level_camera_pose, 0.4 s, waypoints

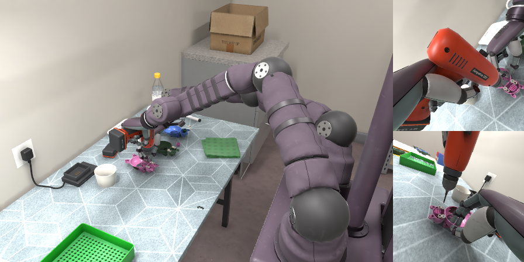R -183 795 1156, -13 91 -39, -77 -34 -54, 0, tips 16 36 139, 24 50 141, 7 50 140, -9 36 58, -23 36 52. L -216 662 1030, -27 96 -2, 72 19 -66, 0, tips 56 -43 129, 17 -22 104, 5 -25 73, -8 -22 68, -19 -20 78. Camera 1505, 1 50 87, 100 -2 0
R454699539487591461423466446000t500500500i500500500m500500500r500500500l500500500 L446665507473596498572519434000t500500500i500500500m500500500r500500500l500500500

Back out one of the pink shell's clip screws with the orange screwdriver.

R455700539487592462423467446000t500523491i498489495m498487493 L445666509477597493573513433000t515492490m499496497r499496497l501502493
